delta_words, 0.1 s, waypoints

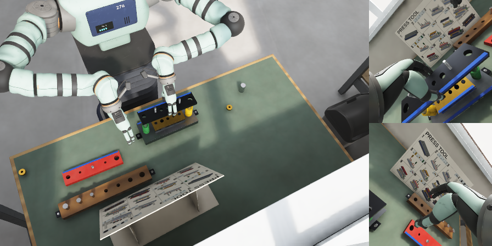R -163 1013 469, 2 100 2, 44 1 -90, 69, tips 13 -1 105, 20 80 106, 5 81 105. L -20 1073 604, -8 100 -4, -43 0 90, 49, tips 12 -7 105, 20 -68 106, 5 -69 105. Base. Camera 1229, 4 89 45, 100 -4 0

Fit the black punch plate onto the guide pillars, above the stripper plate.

R left 1 tipaway 0 open 1t500499500i500501500m500500500 L down 5 away 1 tipaway 0 close 15t504449480i498526493m500527489 B500500500
